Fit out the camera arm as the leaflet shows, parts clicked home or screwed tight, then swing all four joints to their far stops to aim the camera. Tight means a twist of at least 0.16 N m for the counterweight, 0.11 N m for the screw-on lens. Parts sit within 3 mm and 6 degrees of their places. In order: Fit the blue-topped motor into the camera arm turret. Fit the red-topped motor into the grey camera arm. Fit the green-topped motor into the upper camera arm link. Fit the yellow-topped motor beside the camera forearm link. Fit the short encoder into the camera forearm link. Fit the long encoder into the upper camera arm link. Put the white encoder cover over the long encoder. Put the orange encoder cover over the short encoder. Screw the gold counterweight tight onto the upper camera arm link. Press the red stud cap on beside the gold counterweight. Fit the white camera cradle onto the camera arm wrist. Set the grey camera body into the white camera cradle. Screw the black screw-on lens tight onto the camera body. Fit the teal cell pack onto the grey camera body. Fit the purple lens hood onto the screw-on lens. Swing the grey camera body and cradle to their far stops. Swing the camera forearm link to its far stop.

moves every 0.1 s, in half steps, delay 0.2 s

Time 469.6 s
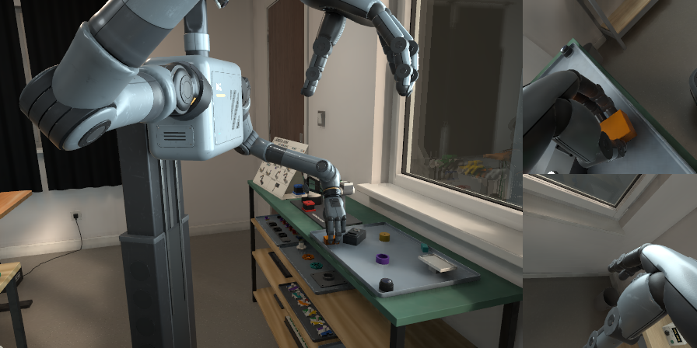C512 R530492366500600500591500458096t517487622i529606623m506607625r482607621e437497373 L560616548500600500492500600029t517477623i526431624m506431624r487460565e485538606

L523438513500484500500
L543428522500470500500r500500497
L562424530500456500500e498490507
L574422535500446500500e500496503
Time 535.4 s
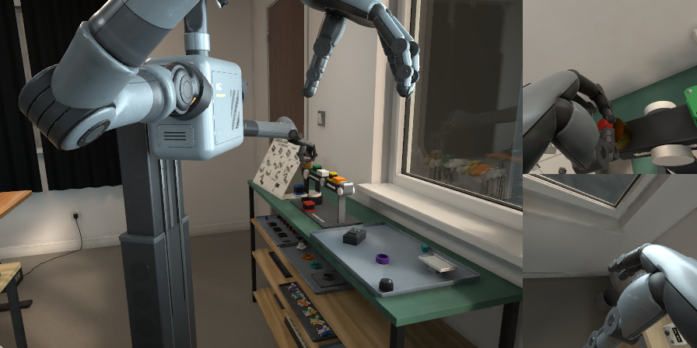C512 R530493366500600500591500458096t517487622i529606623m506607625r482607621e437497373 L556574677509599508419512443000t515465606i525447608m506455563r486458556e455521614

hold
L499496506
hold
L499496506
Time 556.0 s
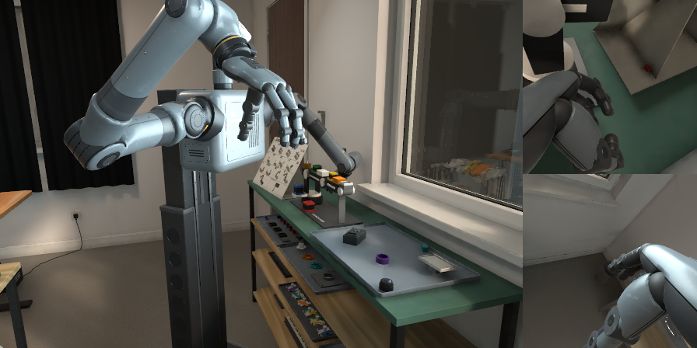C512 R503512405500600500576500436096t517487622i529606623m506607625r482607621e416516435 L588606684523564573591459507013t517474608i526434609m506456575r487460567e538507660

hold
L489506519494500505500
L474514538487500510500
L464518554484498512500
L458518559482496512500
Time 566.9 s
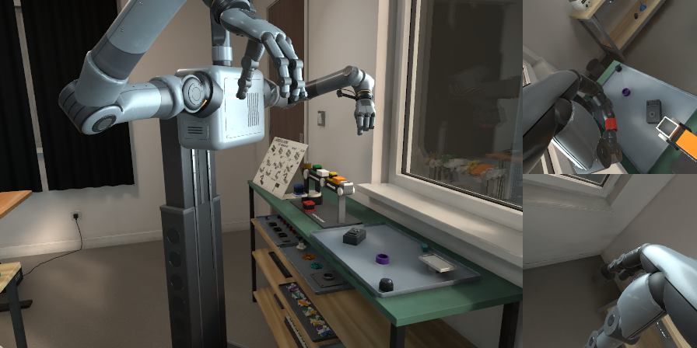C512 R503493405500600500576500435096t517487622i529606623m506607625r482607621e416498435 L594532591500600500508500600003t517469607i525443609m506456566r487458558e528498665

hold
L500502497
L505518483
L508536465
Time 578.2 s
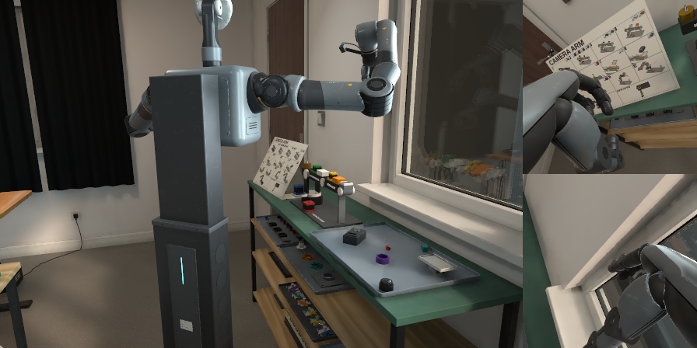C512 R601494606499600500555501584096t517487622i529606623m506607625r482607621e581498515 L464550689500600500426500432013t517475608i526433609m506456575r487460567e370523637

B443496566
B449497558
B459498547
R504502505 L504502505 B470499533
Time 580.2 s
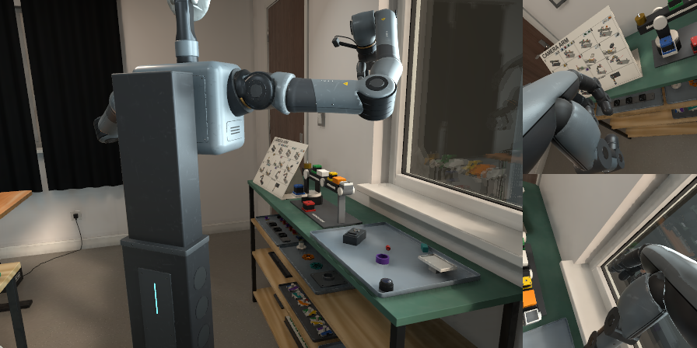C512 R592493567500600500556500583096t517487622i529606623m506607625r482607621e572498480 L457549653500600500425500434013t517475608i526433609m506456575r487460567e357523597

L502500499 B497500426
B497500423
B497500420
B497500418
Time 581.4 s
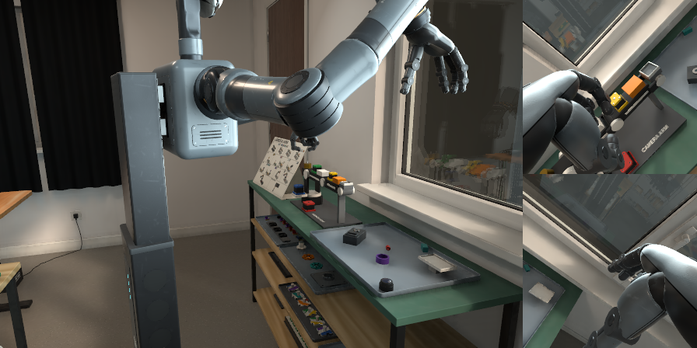C512 R591493453500600500597500525096t517487622i529606623m506607625r482607621e520498402 L547550606500600500400500500013t517475608i526433609m506456575r487460567e433523630

B496500414
B497500415
B497500416
L500500500 B497500418
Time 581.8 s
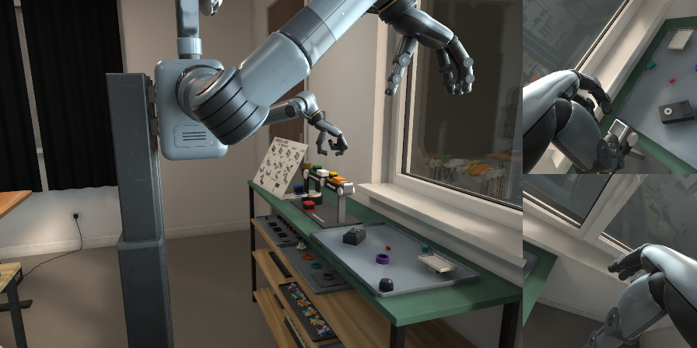C512 R572493416500600500600500500096t517487622i529606623m506607625r482607621e489498385 L567550576500600500403500525013t517475608i526433609m506456575r487460567e464523628

B497500421
B497500424
B497500428
B497500431
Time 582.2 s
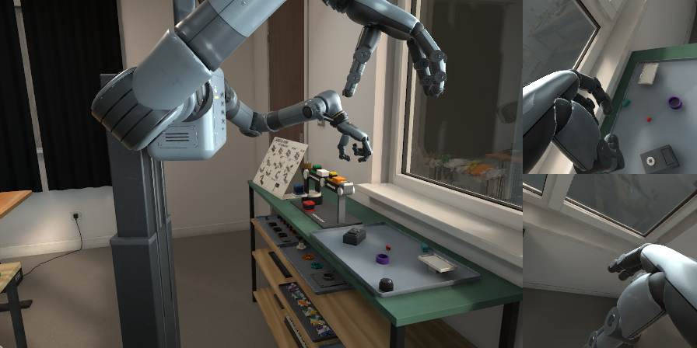C512 R546493388500600500597500476096t517487622i529606623m506607625r482607621e458498377 L579550544500600500412500548013t517475608i526433609m506456575r487460567e491523619

B498500435
R501500502 L500500503 B498500439
B498500444
B498500449
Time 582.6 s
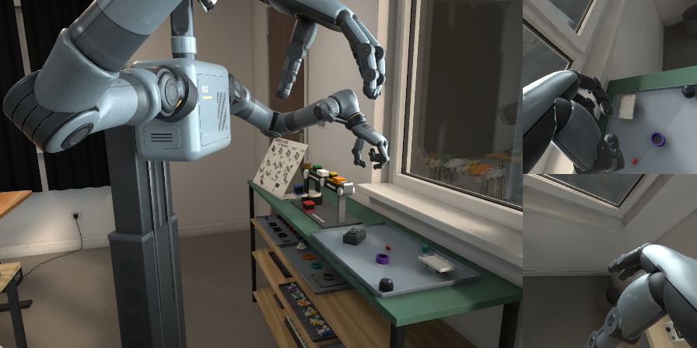C512 R518493369500600500590500457096t517487622i529606623m506607625r482607621e430498376 L583549515500600500423500564013t517475608i526433609m506456575r487460567e513523606

R500498503 B498500454
B498500459
B498500464
R501500502 L501500502 B499500468
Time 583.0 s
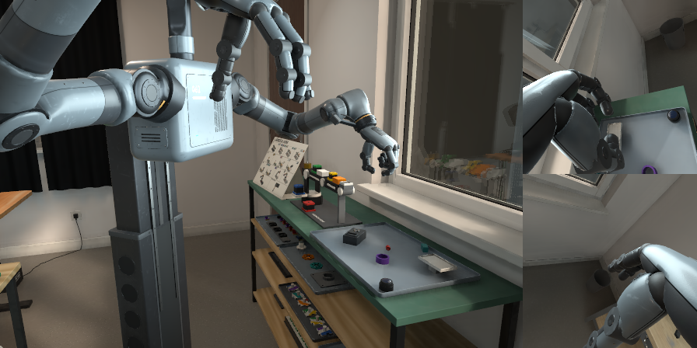C512 R497493359500600500583500444096t517487622i529606623m506607625r482607621e409498380 L582549494500600500434500575013t517475608i526433609m506456575r487460567e527523594

B499500474
R503500500 L501500502 B499500480
B499500486
R502498503 L500500503 B500500492
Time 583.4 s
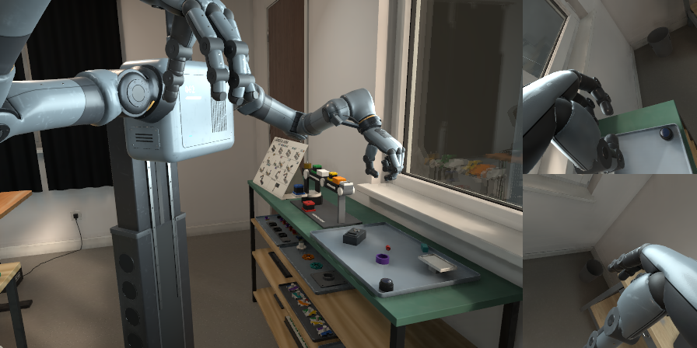C512 R483493355500600500577500437096t517487622i529606623m506607625r482607621e396498383 L580549482500600500441500581013t517475608i526433609m506456575r487460567e534523585

hold
L501500502
hold
hold
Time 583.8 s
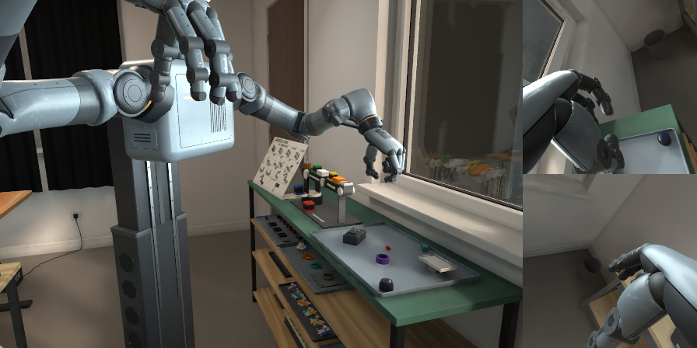C512 R480493354500600500576500435096t517487622i529606623m506607625r482607621e393498384 L579549479500600500443500582013t517475608i526433609m506456575r487460567e536523582

hold
hold
L502500506498496501500
L508506517500492503500
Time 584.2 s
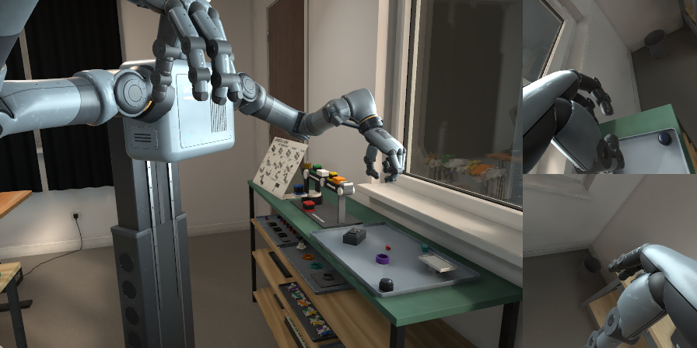C512 R480493354500600500576500435096t517487622i529606623m506607625r482607621e393498384 L579549479500600500442500582013t517475608i526433609m506456575r487460567e536523583

L516530536498484507500
L527556556495472509500
L533578573493464511500
L536588584492460512500
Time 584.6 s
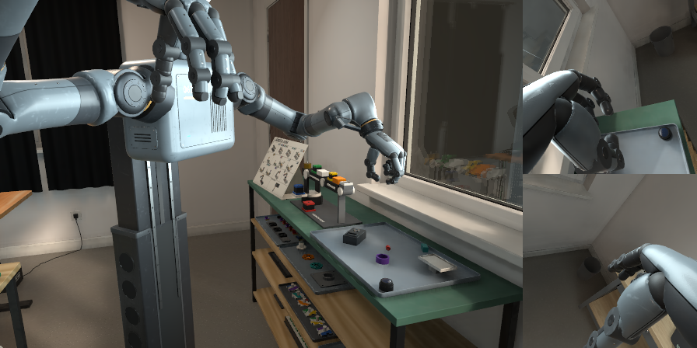C512 R480493354500600500576500435096t517487622i529606623m506607625r482607621e393498384 L582554484497600498435499576013t517475608i526433609m506456575r487460567e534523585

L537594588490458513500
L539594587489456512500
L539592587487456510500
L539592587487458510500
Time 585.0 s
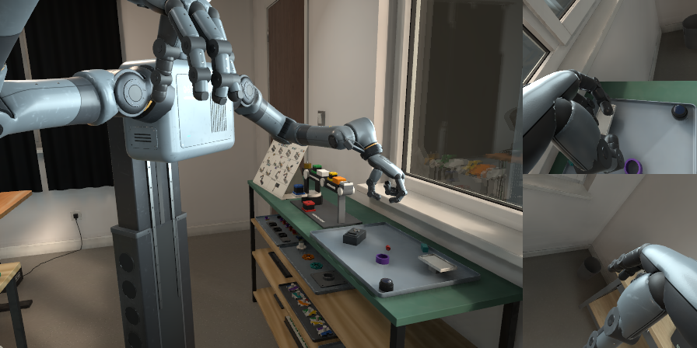C512 R480493354500600500576500435096t517487622i529606623m506607625r482607621e393498384 L590573502489599489416497554013t517475608i526433609m506456575r487460567e522528594

L537594585486458508500
L536594587488458507500
L535590585487458506500
L534584578487460503500
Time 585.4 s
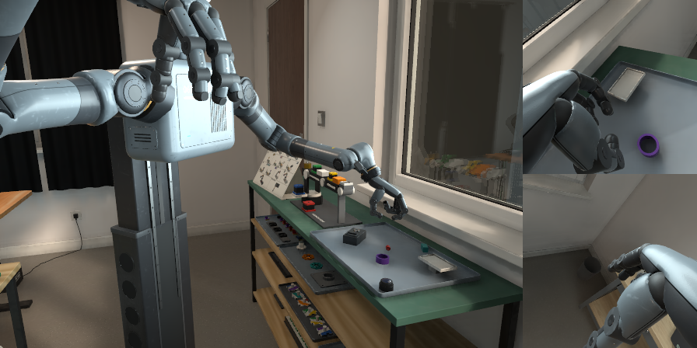C512 R480493354500600500576500435096t517487622i529606623m506607625r482607621e393498384 L598593520487596475403494525013t517475608i526433609m506456575r487460567e512534596

L526568558491472502500
L516550536494484502500
L508524514497492500500
L502508503
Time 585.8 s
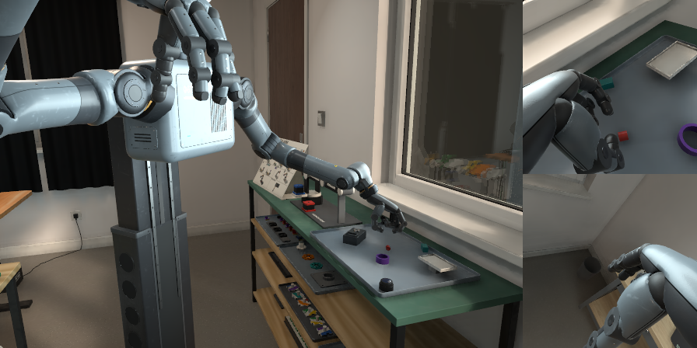C512 R480493354500600500576500435096t517487622i529606623m506607625r482607621e393498384 L604609534491593464400491502013t517475608i526433609m506456575r487460567e505541594

hold
hold
hold
hold
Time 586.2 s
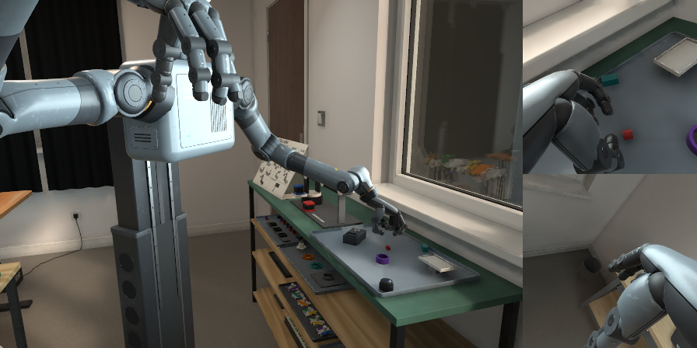C512 R480493354500600500576500435096t517487622i529606623m506607625r482607621e393498384 L605611535492593463400491500013t517475608i526433609m506456575r487460567e505542592

hold
L502498499
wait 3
L497520493500502500500
L492540483
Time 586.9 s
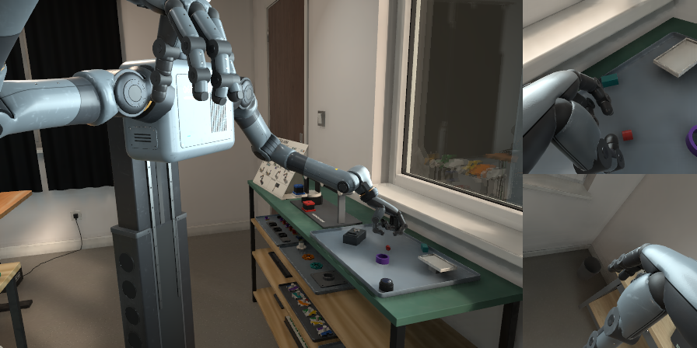C512 R480493354500600500576500435096t517487622i529606623m506607625r482607621e393498384 L605611535492593463400491500013t517475608i526433609m506456575r487460567e505542592

L493548478500502500500
L495542481
L497526490
hold
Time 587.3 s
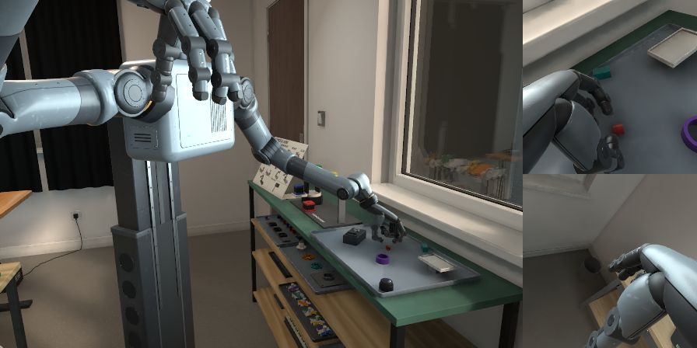C512 R480493354500600500576500435096t517487622i529606623m506607625r482607621e393498384 L604618532492593464400491501013t517475608i526433609m506456575r487460567e505545589

L500500500
hold
hold
hold
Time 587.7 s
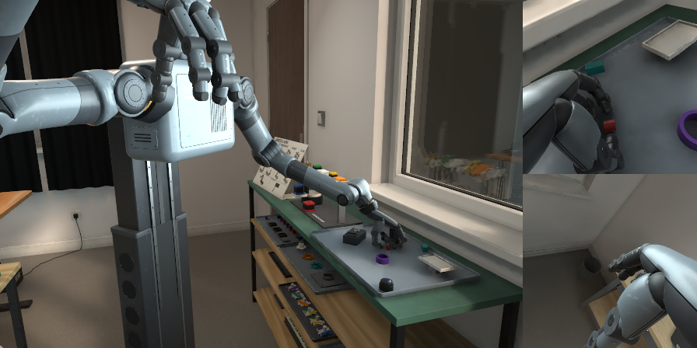C512 R480493354500600500576500435096t517487622i529606623m506607625r482607621e393498384 L604621531492593464400491501013t517475608i526433609m506456575r487460567e505547587

Lt500495500i499505500
L498502501
hold
Li499505500
Lt500499500i499505500
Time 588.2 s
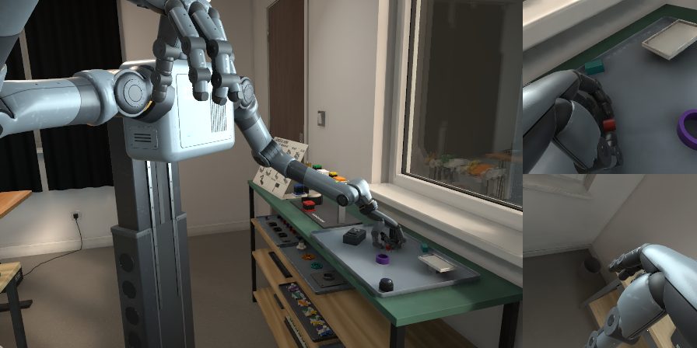C512 R480493354500600500576500435096t517487622i529606623m506607625r482607621e393498384 L603621531492593464400491501008t517471608i525437609m506456575r487460567e505547587

Lt500499500
Lt500498500i499505500
Lt500496500i499505500
Lt500500499i500501500
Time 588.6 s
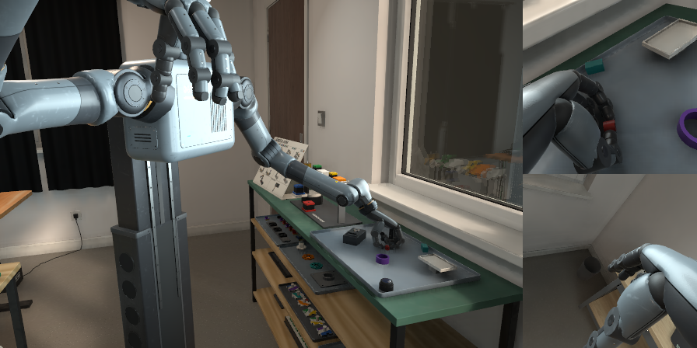C512 R480493354500600500576500435096t517487622i529606623m506607625r482607621e393498384 L603621531492593464400491501003t517469608i525442609m506456575r487460567e505547587

Lt501497498i500502498m500500499r500500499
Lt502494497i500504496m500500497r500500497
Lt502492497i500506496
L502496499m500500497r500500497
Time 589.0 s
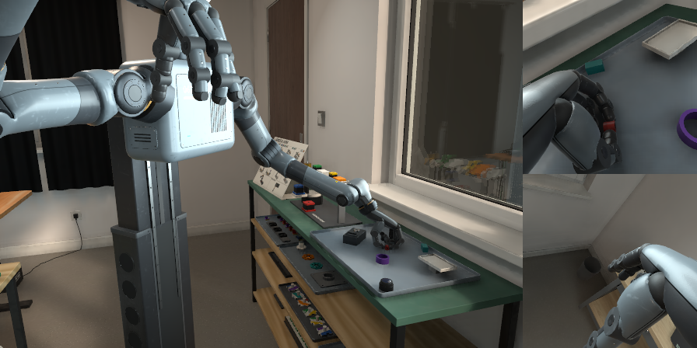C512 R480493354500600500576500435096t517487622i529606623m506607625r482607621e393498384 L603621531492593464400491501002t517469607i525444609m506456575r487460567e505547587

L501490502t501493498i499507497m500500497r500500497
L501482504m500500497r500500497
L501480507t501493497m500500497r500500497
L502478506m500500497r500500497
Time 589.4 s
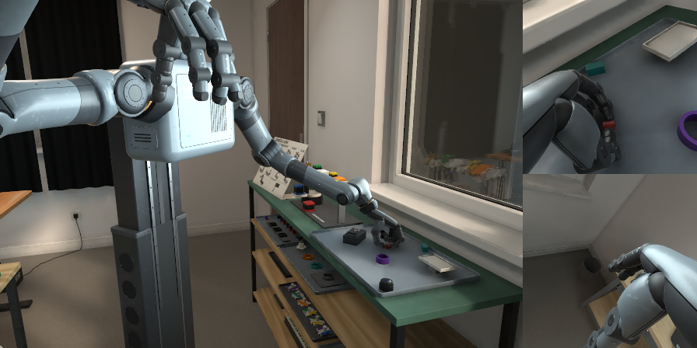C512 R480493354500600500576500435096t517487622i529606623m506607625r482607621e393498384 L604620531492593464400491501000t517467607i525444609m506456571r487460563e505547587

L502482506
L501490504i499507496m500500497r500499497
hold
Lm500500497
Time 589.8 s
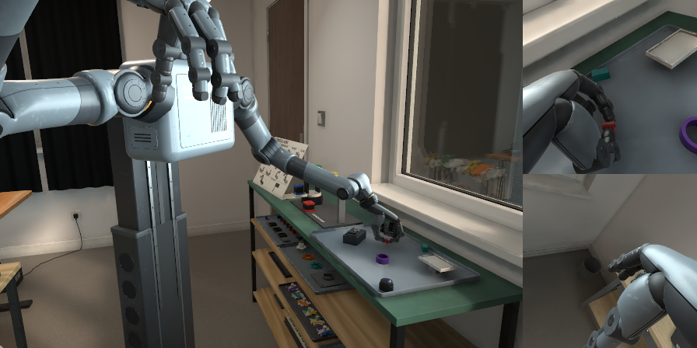C512 R480493354500600500576500435096t517487622i529606623m506607625r482607621e393498384 L604616533492593464400491501000t516467607i525445609m506456567r487460559e505545589

Lm500499498r500499499
L500498500
L500492503504500499500
L501486504510500497500
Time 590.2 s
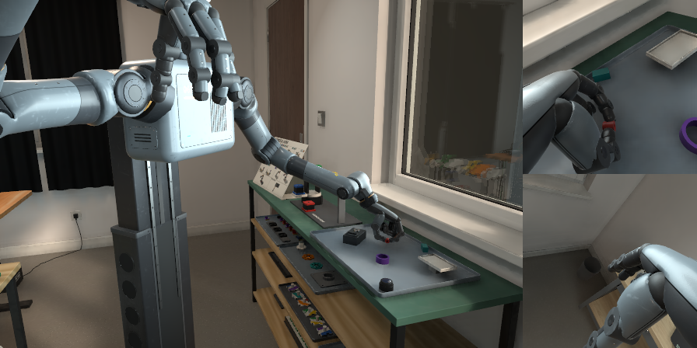C512 R480493354500600500576500435096t517487622i529606623m506607625r482607621e393498384 L604616533492593464400491501000t516467607i525445609m506455564r487458557e505545590

L501488502522500495500
L499492496535500493500e506508488
L500494490547500488500
L500496490556502486500
